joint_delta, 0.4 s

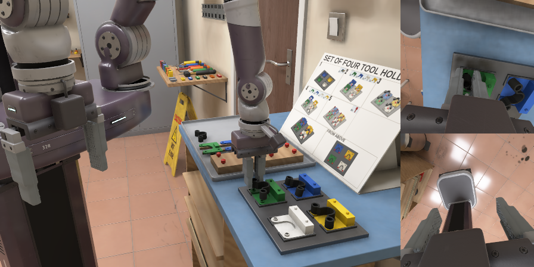R joints -7 -5 23 127 0 35 7, 312 -159 229, 0 0 -100, 0 -100 0, 94. L joints 13 30 37 103 -2 10 128, 376 262 41, 0 1 -100, 65 76 1, 16. Torso joints 783. Base. Camera 706 -377 444, -56 74 -37, 81 59 -4

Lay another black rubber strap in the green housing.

L502498501502500498498499 B500500500
